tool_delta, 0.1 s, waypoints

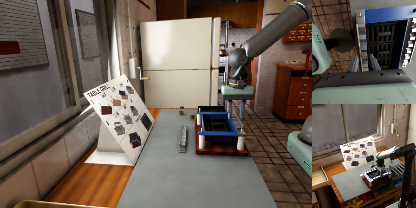R 303 294 765, 0 100 0, -99 0 17, 33. Base. Camera 410, -1 29 96, 100 5 0

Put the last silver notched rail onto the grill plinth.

R500519463500501501500 B500500500
